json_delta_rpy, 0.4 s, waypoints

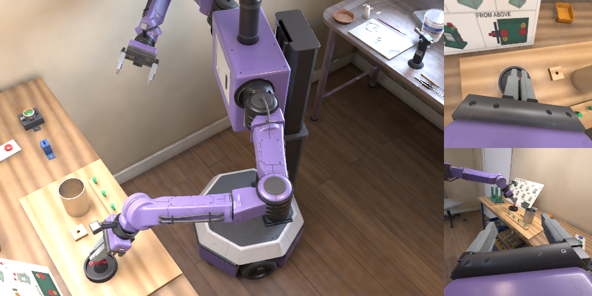R 412 -28 1109, 35 94 -7, 89 -30 35, 94. L 593 509 972, 67 3 -74, 5 -100 0, 8. Base. Camera 420 1201 2181, -15 -62 -77, -97 22 1

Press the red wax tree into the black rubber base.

{"right": {"position": {"x": -0.1, "y": -0.1, "z": 0.1}}, "left": {"position": {"x": 2.9, "y": 1.0, "z": -19.7}, "rotation": {"roll": 0.0, "pitch": 0.1, "yaw": 0.0}, "grip": 0.06}}
